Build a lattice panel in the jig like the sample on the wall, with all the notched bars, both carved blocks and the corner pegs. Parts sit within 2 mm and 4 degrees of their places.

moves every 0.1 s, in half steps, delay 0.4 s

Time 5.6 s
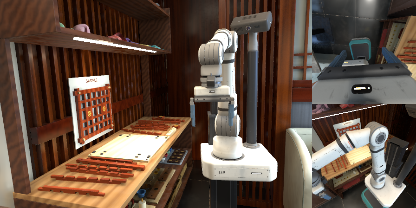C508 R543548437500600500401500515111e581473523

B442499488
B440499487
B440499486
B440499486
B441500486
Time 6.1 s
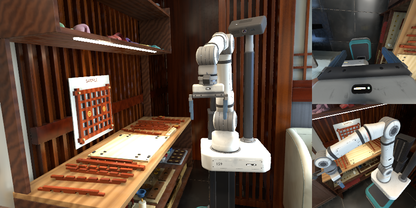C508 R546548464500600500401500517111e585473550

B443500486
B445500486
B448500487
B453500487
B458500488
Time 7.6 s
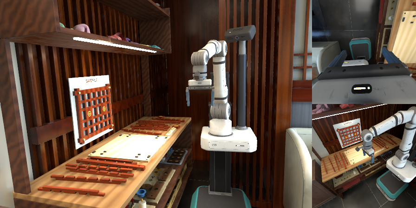C508 R552548532500600500403500523111e596473612

R492506517500506500460 B500500500
R481512541500512500460
R469518566500520500460
R461524583500526500460
R455530595500528500460
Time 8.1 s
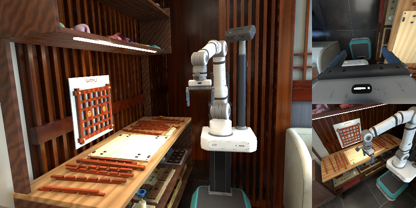C508 R552548532500600500403500524111e597473612

R453530600500530500460
R453530600501530502460
R453532600501530502463
R452532601503530501500
R452530601503532501500
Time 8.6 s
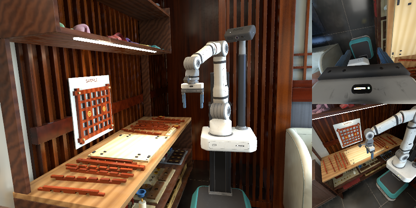C508 R542554552501600500410501543074e601472621

R452530601501532502500
R452530601501530502500
R452530601501530502500
R452532601503530501500
R452532601503530501500
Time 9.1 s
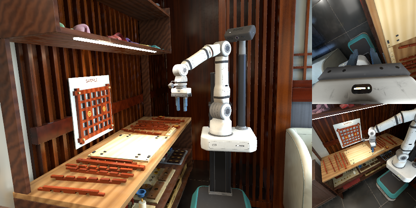C508 R530563578501600500426501567032e605472623

R452532601500532500500
R451530600501532502500
R452530601503530501500
R452532601503530501500
R449532601501530502500
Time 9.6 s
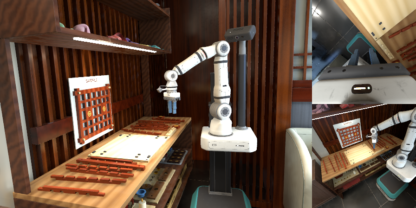C508 R517571604500600500447500585032e598472621

R449530601501530502500
R452532601502530499500
R452532601502532499500
R449532601501532502500
R449530601501530502500
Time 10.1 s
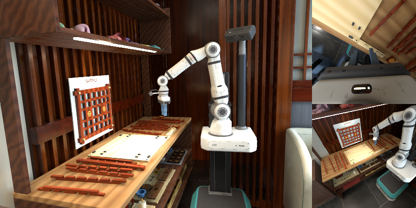C508 R505579631500600499472501596032e583474624

R449532601503530501500
R450532602503530501500
R451532600501530502500
R451534597500530500500
R455538592502528499500
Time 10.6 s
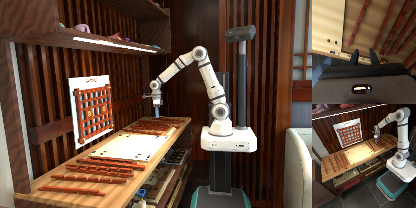C508 R492587657500600499500501600032e565480634

R461546579503524501500
R469550561501520502500
R482550534
R493544514
R498526501
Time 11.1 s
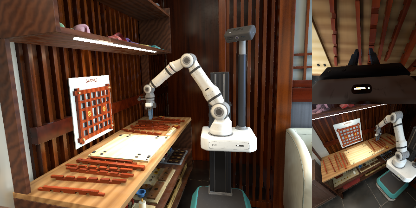C508 R480596682501600500526500596032e550491648

hold
hold
hold
hold
R503516498
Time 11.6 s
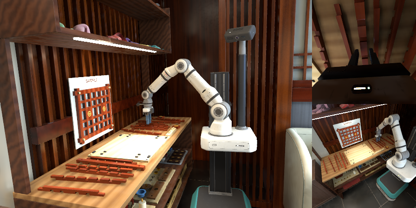C508 R477607688500600500533500594032e545496652

R505530497
R503538498
R500532500
R500518500
R500506500
hold
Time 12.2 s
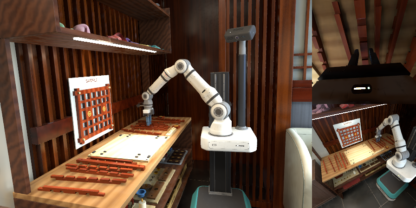C508 R477611688500600500533500595032e543497653

R500500500500500500468
hold
R500500500
hold
hold
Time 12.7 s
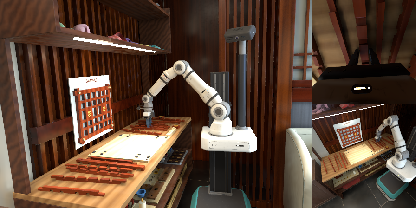C508 R477614688500600500533500595032e542498654

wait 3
R500482500
R499460498
R500434493
R498422482
R494432451
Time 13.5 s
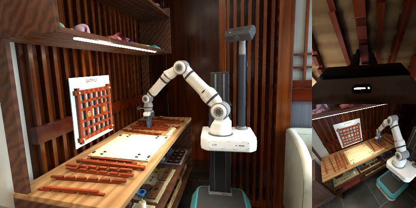C508 R477614688500600500533500595024e542498653

R488454420
R486478399
R487492396
R487498396
R485498397498498501500
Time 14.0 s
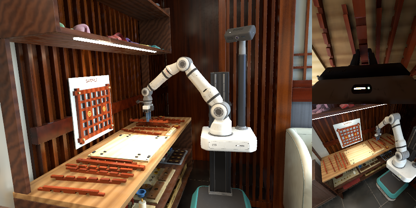C508 R476598681500600500533500595024e549491645

R487500396
R487500396
R487500396
R486502399500498500500
R486508406
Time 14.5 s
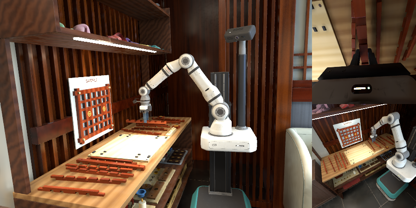C508 R473596654500600500532500595024e549488634

R488518417
R491532439
R495542463
R498542482
R499532496
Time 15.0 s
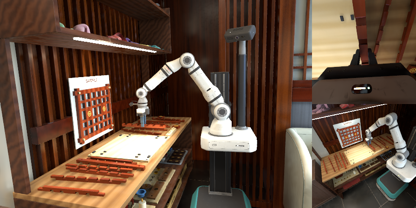C508 R470598628500600500531500595024e547488623

R500520500
R501510502
hold
hold
hold
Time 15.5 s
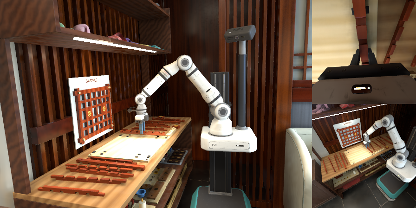C508 R469607621500600500531500595024e542492621

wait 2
R498500501509500499500
R498502501519498497500
R500504500524498496500
R500504500521500496500
R502502499513500498500
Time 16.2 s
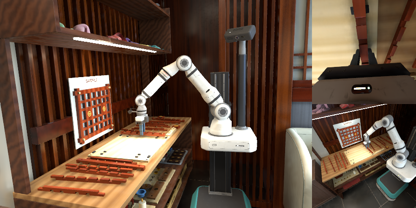C508 R469608621500600502531498595024e542492621

R503502498506500498500
R506504498501500497500
R502506499498500494500
R499504498
R498502497497500499500
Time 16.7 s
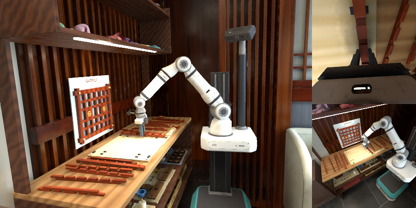C508 R469609621503598517530483594024e540493617

R498502497488500503500
R499506498480500506500
R500508500478500507500
R500508500481500508510
R500504500489500505509
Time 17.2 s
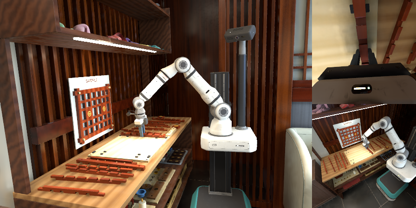C508 R469610620504599513530486594024e539494617

hold
R500502500
R500500500500500500500
hold
hold
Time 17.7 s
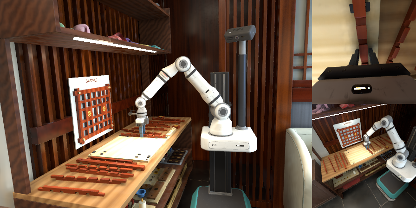C508 R469612620500600500530500595033e540493621

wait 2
R500478500
R501456504
R509438525
R519436547500502500500
R531450576500504500500
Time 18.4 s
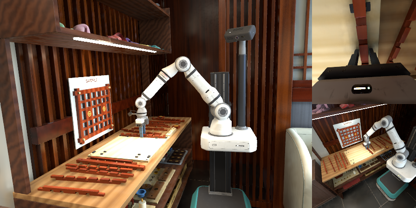C508 R469612620500600500530500595033e541493621

R538474595500506500500
R540492605500506500500
R542498607502506499500
R542500607502506499500
R542500607
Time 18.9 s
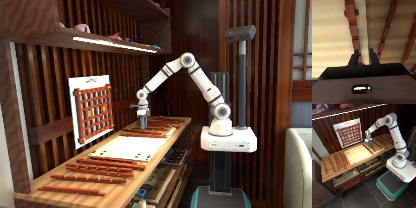C508 R473598632500600500532500595033e551486627

R542500607500504500500
R542500604500506500500
R542500604502506499500
R543500606502506499500
R542500607502506499500
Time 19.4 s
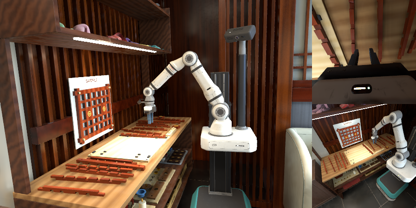C508 R484597660500600500536500593033e556484638

R542500607502506499500
R540500605502506499500
R542500604500506500500
R540500605
R542500607502504499500
